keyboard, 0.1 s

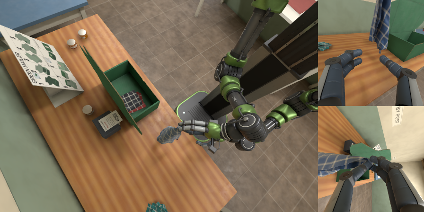R 162 569 108, -95 27 15, -24 -95 21, 0, tips 0 -6 146, 12 6 147, -12 3 148. L 301 769 99, -97 21 -14, -15 0 99, 40, tips 0 29 145, 12 -28 146, -12 -28 146. Base. Camera 934, 11 94 32, 99 -12 0

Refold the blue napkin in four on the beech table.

R> a1 k1 e2 L> a3 r1 w1 q1
